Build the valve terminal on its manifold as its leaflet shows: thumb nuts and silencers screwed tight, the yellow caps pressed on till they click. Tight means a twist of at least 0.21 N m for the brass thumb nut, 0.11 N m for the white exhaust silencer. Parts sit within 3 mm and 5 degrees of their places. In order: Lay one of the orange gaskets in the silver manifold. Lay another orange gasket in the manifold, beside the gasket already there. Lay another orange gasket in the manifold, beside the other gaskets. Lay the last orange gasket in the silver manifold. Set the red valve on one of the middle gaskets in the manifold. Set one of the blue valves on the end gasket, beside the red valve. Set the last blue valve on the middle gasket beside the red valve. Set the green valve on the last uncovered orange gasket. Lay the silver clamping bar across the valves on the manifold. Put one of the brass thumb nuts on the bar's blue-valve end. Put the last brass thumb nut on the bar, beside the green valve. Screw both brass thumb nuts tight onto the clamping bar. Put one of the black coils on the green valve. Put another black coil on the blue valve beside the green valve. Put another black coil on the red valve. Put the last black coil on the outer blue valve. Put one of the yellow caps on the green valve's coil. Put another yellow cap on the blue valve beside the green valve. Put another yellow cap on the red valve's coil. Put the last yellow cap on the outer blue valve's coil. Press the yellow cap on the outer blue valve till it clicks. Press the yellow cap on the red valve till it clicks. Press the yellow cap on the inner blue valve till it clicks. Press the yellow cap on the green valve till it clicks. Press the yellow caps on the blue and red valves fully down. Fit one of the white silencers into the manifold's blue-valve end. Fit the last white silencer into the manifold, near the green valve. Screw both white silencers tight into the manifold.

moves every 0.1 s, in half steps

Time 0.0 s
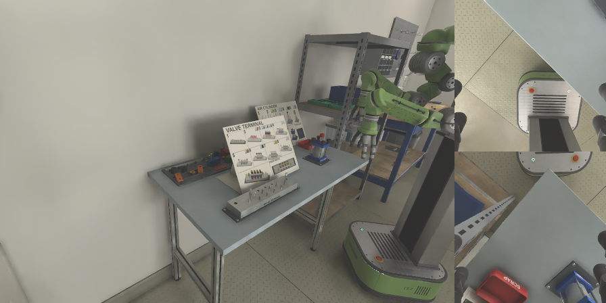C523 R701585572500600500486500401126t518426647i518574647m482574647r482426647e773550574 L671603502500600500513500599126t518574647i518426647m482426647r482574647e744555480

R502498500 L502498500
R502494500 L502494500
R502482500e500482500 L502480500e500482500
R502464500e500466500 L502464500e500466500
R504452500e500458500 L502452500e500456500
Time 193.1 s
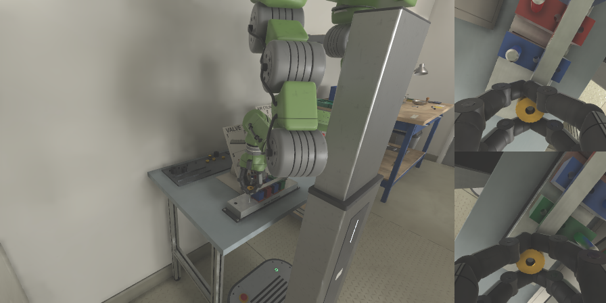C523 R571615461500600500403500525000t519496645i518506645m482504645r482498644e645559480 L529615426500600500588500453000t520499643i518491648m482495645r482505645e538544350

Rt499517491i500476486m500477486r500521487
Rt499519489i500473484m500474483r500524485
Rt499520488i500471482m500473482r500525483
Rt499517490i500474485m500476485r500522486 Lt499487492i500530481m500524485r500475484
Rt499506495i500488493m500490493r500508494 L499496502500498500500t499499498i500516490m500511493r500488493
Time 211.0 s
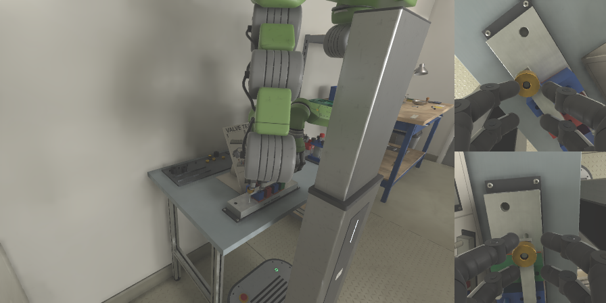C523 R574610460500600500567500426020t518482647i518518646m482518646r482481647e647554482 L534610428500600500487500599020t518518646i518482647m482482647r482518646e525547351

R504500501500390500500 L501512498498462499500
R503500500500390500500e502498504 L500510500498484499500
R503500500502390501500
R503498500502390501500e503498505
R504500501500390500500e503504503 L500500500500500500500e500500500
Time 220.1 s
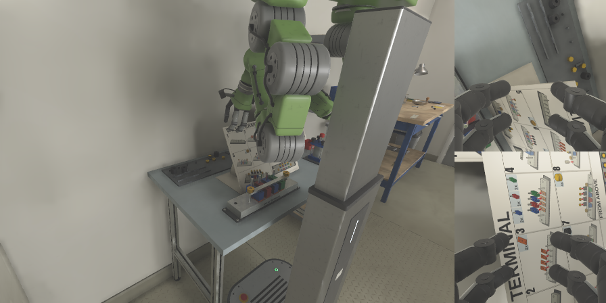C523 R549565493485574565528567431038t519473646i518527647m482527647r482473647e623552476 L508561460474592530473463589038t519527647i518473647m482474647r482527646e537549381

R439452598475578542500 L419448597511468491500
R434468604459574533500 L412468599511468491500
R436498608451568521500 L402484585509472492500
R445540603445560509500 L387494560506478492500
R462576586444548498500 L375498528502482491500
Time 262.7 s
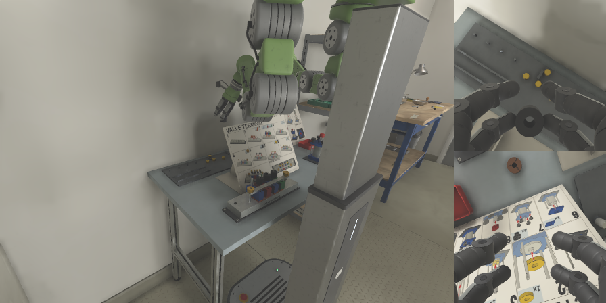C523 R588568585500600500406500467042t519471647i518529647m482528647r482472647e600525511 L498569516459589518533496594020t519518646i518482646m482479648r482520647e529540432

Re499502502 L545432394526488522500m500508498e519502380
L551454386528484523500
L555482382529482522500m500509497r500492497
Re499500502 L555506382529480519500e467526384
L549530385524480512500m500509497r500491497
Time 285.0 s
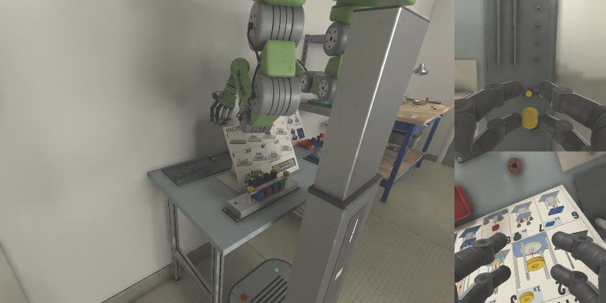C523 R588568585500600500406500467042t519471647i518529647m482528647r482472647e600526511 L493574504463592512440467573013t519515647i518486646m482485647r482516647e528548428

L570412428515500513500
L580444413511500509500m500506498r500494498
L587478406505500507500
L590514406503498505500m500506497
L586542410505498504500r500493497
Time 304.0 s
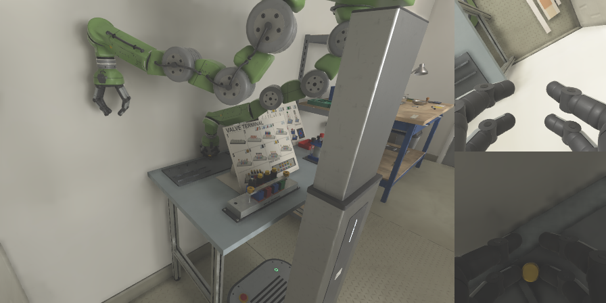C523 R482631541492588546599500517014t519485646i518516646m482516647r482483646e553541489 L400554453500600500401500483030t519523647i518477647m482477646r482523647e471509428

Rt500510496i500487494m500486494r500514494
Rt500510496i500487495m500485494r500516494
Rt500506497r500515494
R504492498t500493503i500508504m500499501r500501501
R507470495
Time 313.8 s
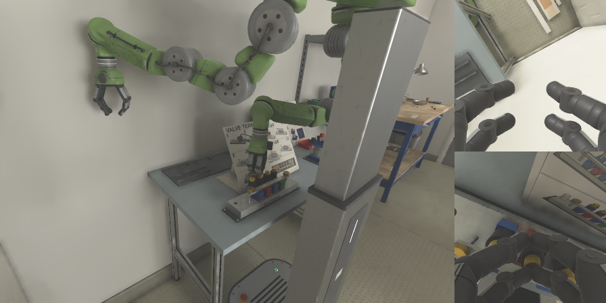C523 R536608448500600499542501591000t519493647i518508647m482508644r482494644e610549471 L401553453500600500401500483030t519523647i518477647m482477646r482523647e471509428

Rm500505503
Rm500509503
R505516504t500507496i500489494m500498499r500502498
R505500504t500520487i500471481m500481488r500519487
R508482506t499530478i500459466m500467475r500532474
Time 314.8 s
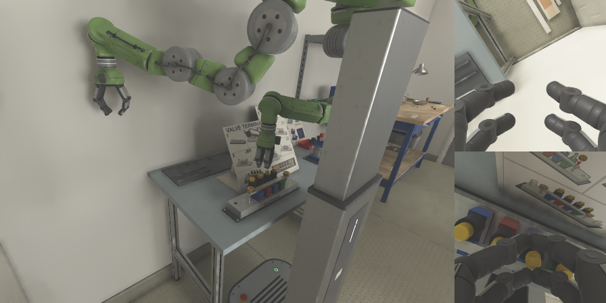C523 R545605455500600499542501591000t519494645i518505645m482507642r482495642e619547473 L400553453500600500401500483030t519523647i518477647m482477646r482523647e471509428

R506522505t500498500m500508503r500492503
R503522500i500501500m500505502r500495502
R501516498m500500501r500500501
R503516500t500512493i500483490m500481491r500517492
R506516502t500519490i500474484m500473486r500524488
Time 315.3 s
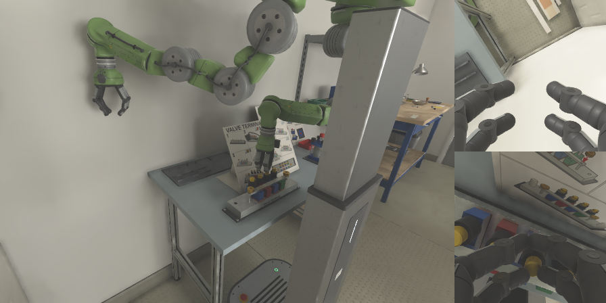C523 R545608455500600499542500591000t519493644i518505644m482513644r482494641e620548473 L400554453500600500401500483030t519523647i518477647m482477646r482523647e471509428

Rt500513493i500482489m500478490r500518492
R503510500t500505498i500492497m500490498r500500503
Rt500498501i500502501m500500502r500490507
R501508496t500498501
Rt500498500r500489506e497518500
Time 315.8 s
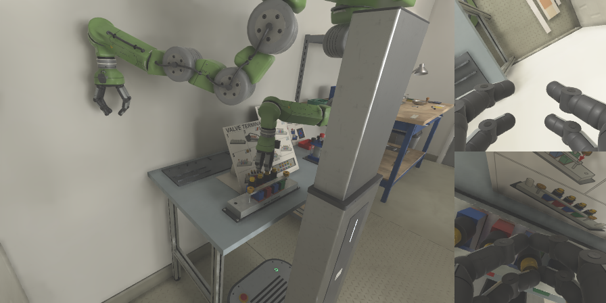C523 R545609456501600500542500591000t519492645i518507645m482514645r482502639e620548473 L400554454500600500401500483030t519523647i518477647m482477646r482523647e471509428

Rm500498500
Rt500503499i500495498m500494498r500491505
R501496498t500505499r500492505
R501476498i500495498e500502500 Le499498502
R515470507t500501500i500499500m500498500r500491505
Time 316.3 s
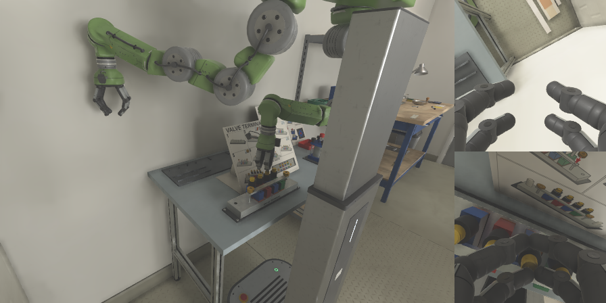C523 R545606456500600500542500591000t519493645i518506645m482510644r482495643e620549473 L400554453500600500401501483030t519523647i518477647m482477646r482523647e471509428

R533474523
R542488530r500498501
R538502529m500500501
R526514519t500502500i500498500m500499500r500501500
R512522507
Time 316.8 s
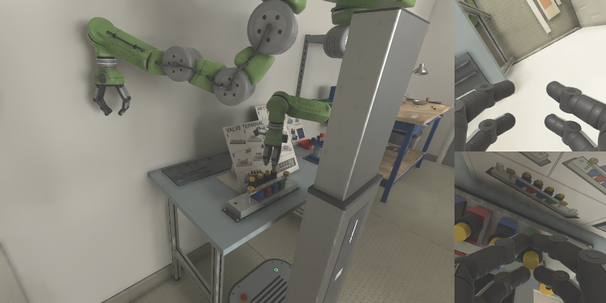C523 R554606462500600499542501591000t519493645i518506645m482510645r482492644e630547474 L401553454500600500401500483030t519523647i518477647m482477646r482523647e471509428

R503522500
R501518498t500505498i500492497m500494498r500505499
R503516500t500502499i500497499m500498500r500500501
R503518500
R503518500
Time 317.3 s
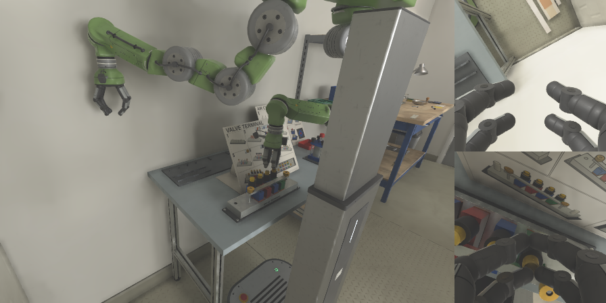C523 R553608462500600500542500591000t519493645i518506646m482511644r482495643e629548474 L401553453500600500401500483030t519523647i518477647m482477646r482523647e471509428

hold
hold
R503498500i500498499
R503482500t500496500i500503500m500501501r500494503e503504503
R501480498t500488501i500512501m500508502r500488503e502506501
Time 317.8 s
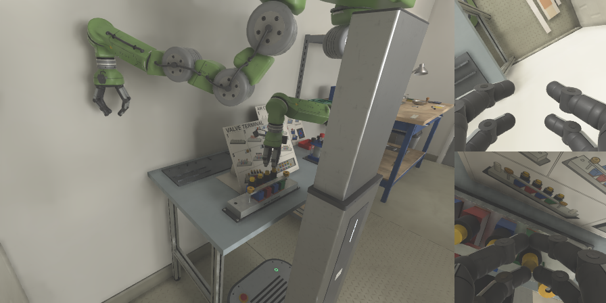C523 R553606462500600500542500591000t519491645i518507646m482510645r482492645e629548474 L400554454500600500401501483030t519523647i518477647m482477646r482523647e471509428

Rt500484501i500517501m500512502r500485502
Ri500515501
hold
Rt500499500i500503500
hold
hold
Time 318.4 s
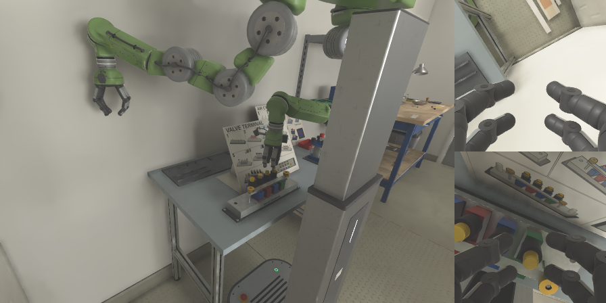C523 R553605462500600500542500591030t519477646i518523647m482521647r482478647e630548474 L400554453500600500401500483030t519523647i518477647m482477646r482523647e471509428

hold
Rt500501500i500499500
R503500500
R503510500
R503522500
R503522500
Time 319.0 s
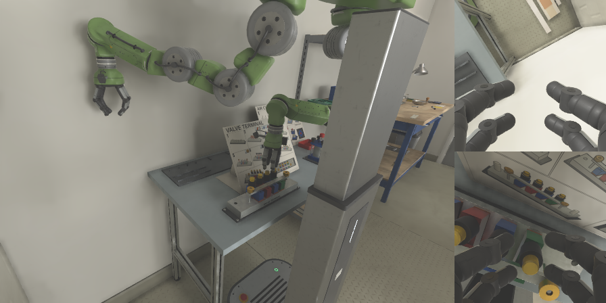C523 R553609462500600500542500591028t519478646i518522647m482521647r482478647e630549474 L400554453500600500401500483030t519523647i518477647m482477646r482523647e471509428

R503516500
R503508500
hold
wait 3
Rt500504500i500495500m500494500r500505500
hold
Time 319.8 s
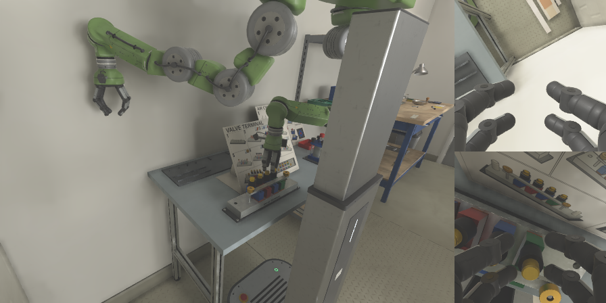C523 R553610462500600500542500591027t519479646i518522647m482521647r482479647e630550474 L400554453500600500401500483030t519523647i518477647m482477646r482523647e471509428

Rt500504500i500495500r500505500
Rt500504501i500495500m500496500r500505500
Rt500501500i500498499m500497499r500502499
Rt500503498i500493497m500492497r500507497
Rt500506496i500489495m500487494r500512495
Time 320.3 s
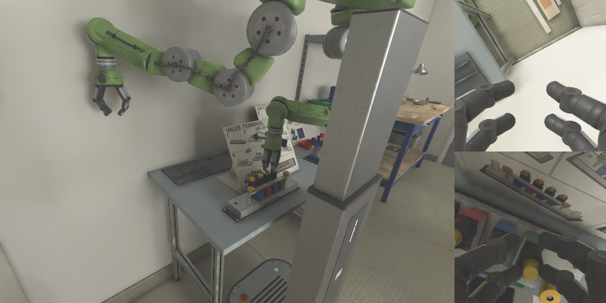C523 R554610462500600500542500591015t519484646i518515646m482516647r482484646e630550474 L400554453500600500401500483030t519523647i518477647m482477646r482523647e471509428

Rt500508496i500487495m500484493r500515494
Rt500506498i500491497m500485494
hold
Rt500501500i500499499
Rt500498501i500502501m500490496r500509496
Rt500494502i500508503m500496499r500503499
Rt500498501i500503501m500491497r500508497
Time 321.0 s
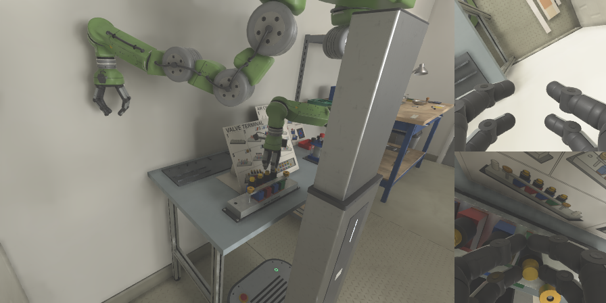C523 R554610462500600500542500591002t519488644i518506643m482515646r482484646e630550474 L400554453500600500401500483030t519523647i518477647m482477646r482523647e471509428

R501494498t500503499i500496498m500485494r500514495
R503490500
R503480500
R501466498i500498499
R504472498t500501501i500500501m500492498r500508498
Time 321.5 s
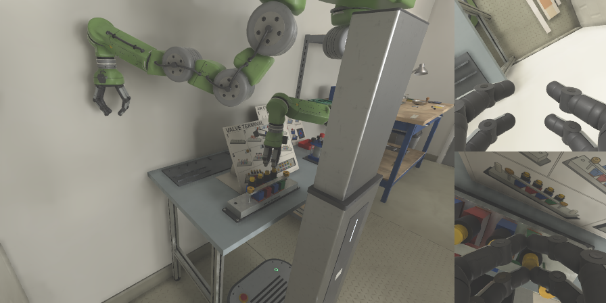C523 R553606462500600500542500591000t519490643i518504642m482506643r482493643e630548474 L400554453500600500401500483030t519523647i518477647m482477646r482523647e471509428

R503488500t500495503i500510505m500509504r500493503
Rr500493503
Rt500496502
hold
hold
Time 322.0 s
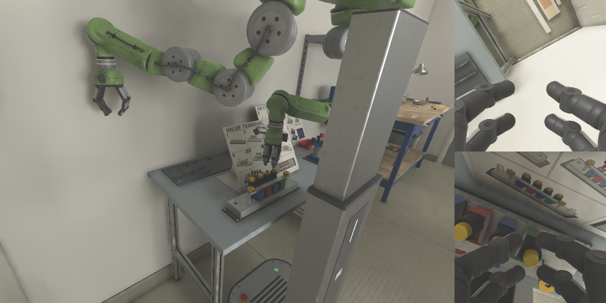C523 R553604462500600500542500591012t519486647i518514647m482514647r482486646e630548474 L400554453500600500401500483030t519523647i518477647m482477646r482523647e471509428

hold
R506500500
hold
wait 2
R484498484t500495500i500506500m500506500r500494500
R468500470t500492500i500508500m500508500r500492500
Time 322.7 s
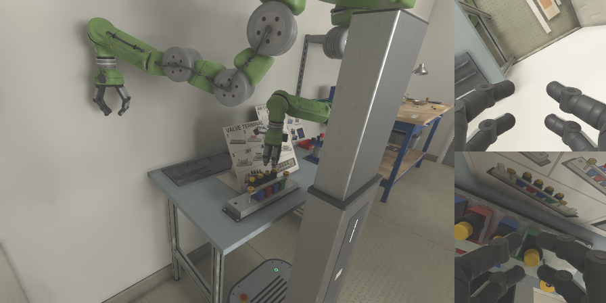C523 R552604461500600500542500591014t519485647i518515647m482515647r482486646e628548474 L400554453500600500401500483030t519523647i518477647m482477646r482523647e471509428

R464504468t500493500
R468506473
R480504483
R497504495
R506512500
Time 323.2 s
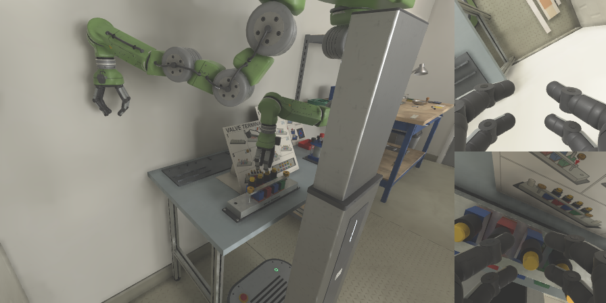C523 R545606455500600500542500591028t519478647i518522647m482522647r482479646e620551473 L400554453500600500401501483030t519523647i518477647m482477646r482523647e471509428

R506520500
R503520500
R502516501
R500508500
hold
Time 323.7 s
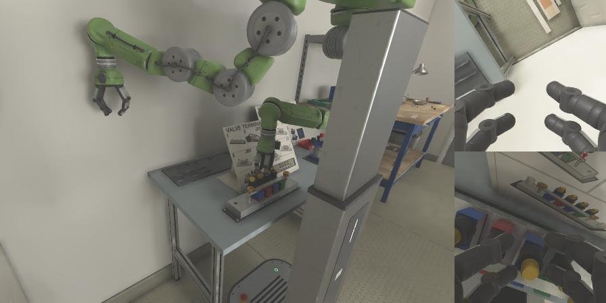C523 R545610455500600500542500591028t519478647i518522647m482522647r482478646e620552473 L400554453500600500401500483030t519523647i518477647m482477646r482523647e471509428

hold
hold
Rt500503500i500497500m500497500r500502500
Rt500505500i500495500m500495500r500504500
Rt500505500i500495500m500495500
Rt500505500i500495500m500495500r500504500
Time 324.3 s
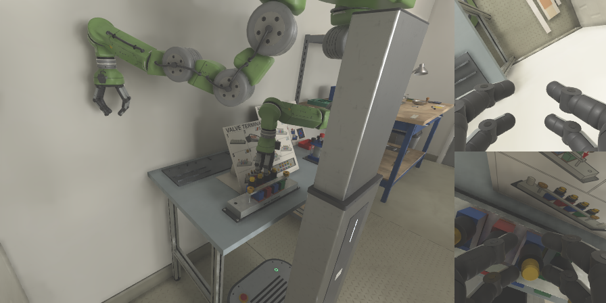C523 R545610455500600500542500591020t519482647i518518647m482518647r482481646e620552473 L400554453500600500401500483030t519523647i518477647m482477646r482523647e471509428

Ri500496500m500496500r500504500
Rt500503499i500495499m500495499r500504499
Rt500506497i500491496m500490496r500509497
Rt500501500i500499500m500498500r500502500
R503496500t500499501i500502501r500502501
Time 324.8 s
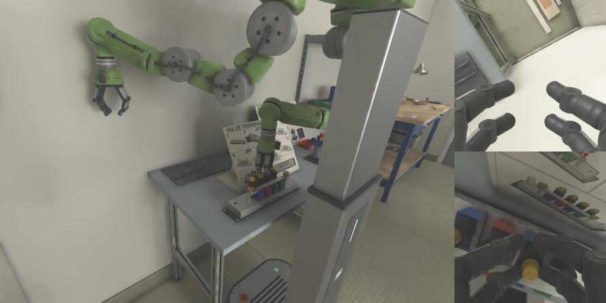C523 R545610455500600500542500591005t519489645i518510645m482515646r482484646e620552473 L400554453500600500401500483030t519523647i518477647m482477646r482523647e471509428

R503492500r500503501
R503486500
R503474500m500497499r500504499
R503468500
R503478500m500499499r500501499
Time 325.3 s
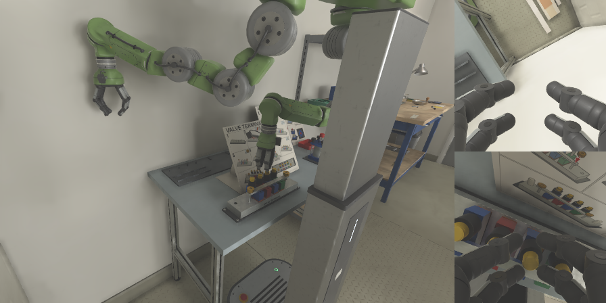C523 R545605455500600500542500591012t519486647i518514647m482514647r482487647e620551473 L400554453500600500401501483030t519523647i518477647m482477646r482523647e471509428

hold
Rm500501500r500499500
hold
R500500497t500497500i500503500m500503500r500496500
R484500484t500492500i500508500m500508500r500492500
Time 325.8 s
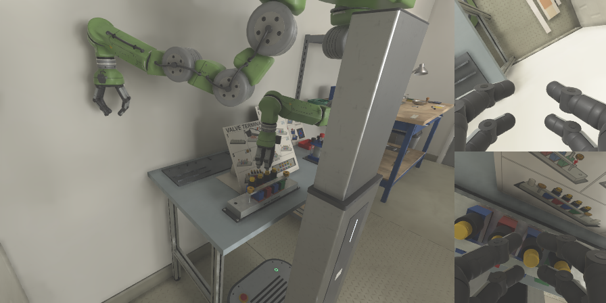C523 R545604455500600500542500591015t519485647i518515647m482515646r482485647e620550473 L400554453500600500401500483030t519523647i518477647m482477646r482523647e471509428

R471500473r500492500
R464502468
R468506470
R481506482
hold
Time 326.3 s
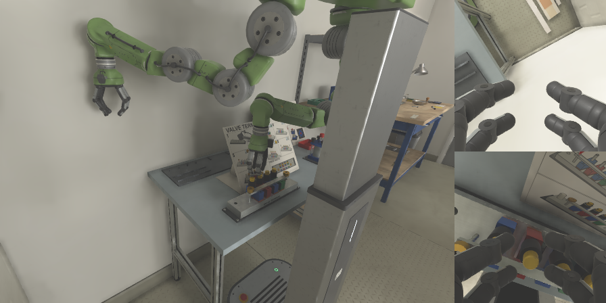C523 R536606448500600500542500591028t519478647i518522647m482522646r482478647e610552471 L400554453500600500401501483030t519523647i518477647m482477646r482523647e471509428

hold
R504500501
R503510500
R503520500
R501522498
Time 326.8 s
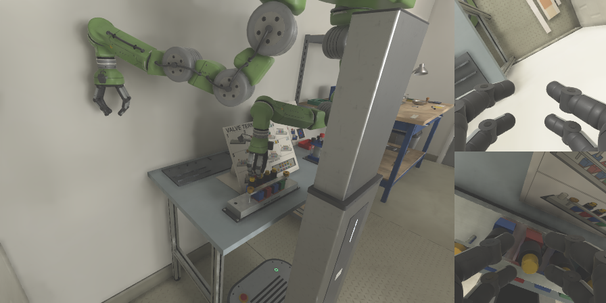C523 R537608448500600500542500591028t519478647i518522647m482522646r482478647e610553471 L400554453500600500401500483030t519523647i518477647m482477646r482523647e471509428

R501516498
R503508500
hold
hold
hold
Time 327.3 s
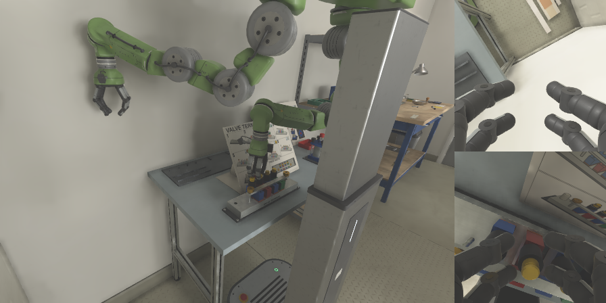C523 R537610448500600500542500591028t519478647i518522647m482522646r482478647e610554471 L400554453500600500401500483030t519523647i518477647m482477646r482523647e471509428

Rt500503500i500497500m500498500r500503500
Rt500505500i500495500m500496500r500505500
Rt500505500m500496500r500505500
Rt500505500i500495500m500496500r500505500
Ri500496500m500496500r500504500
Rt500502499i500496499m500497499r500504499
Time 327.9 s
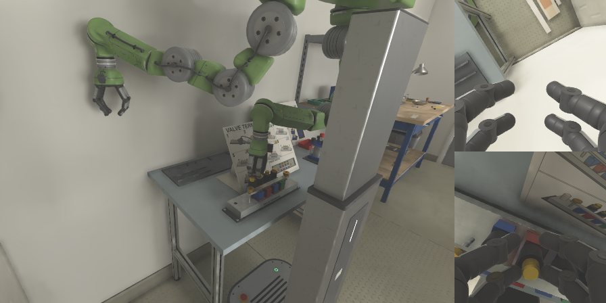C523 R537610448500600500542500591015t519485647i518516647m482517646r482484647e610554471 L400554453500600500401500483030t519523647i518477647m482477646r482523647e471509428

Rt500505498i500492497m500492498r500509497
Rt500508497i500488495m500487495r500514494
Rt500508497i500488495m500486495r500515494
hold
R502496501t500494503i500509504m500499501r500501501
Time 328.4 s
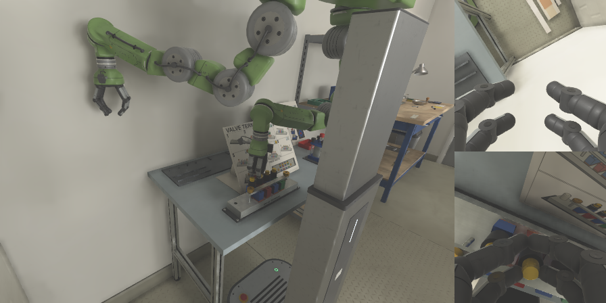C523 R537610448500600500542500591000t519492644i518505643m482515646r482485646e610554471 L400554453500600500401500483030t519523647i518477647m482477646r482523647e471509428

R502490501t500494503
R503484500
R503474500r500503499
R503468500
R503478500r500501499
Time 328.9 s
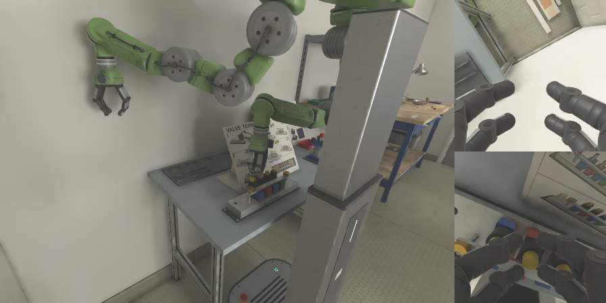C523 R537605448500600500542500591012t519486647i518514647m482514647r482486647e610552471 L400554453500600500401500483030t519523647i518477647m482477646r482523647e471509428

hold
hold
Rr500499500
R500500497t500497500i500502500m500502500r500497500
R486500486t500492500i500508500m500508500r500492500
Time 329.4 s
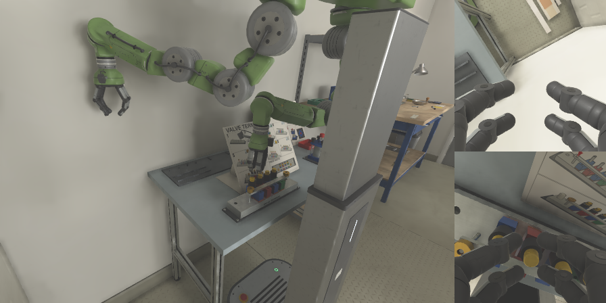C523 R536604448500600500542500591014t519485647i518515647m482515647r482485646e610552471 L400554453500600500401500483030t519523647i518477647m482477646r482523647e471509428

R471500473
R464504468
R468506470
R481504482
hold
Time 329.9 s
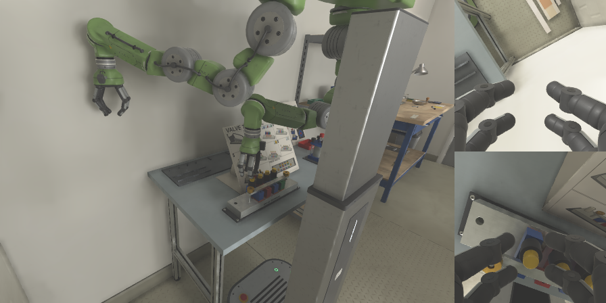C523 R528606441501600500542500591028t519478647i518522647m482522647r482479646e600553468 L400554453500600500401501483030t519523647i518477647m482477646r482523647e471509428

Re497510497
R504500501
R502510501
R503522500
R501522498
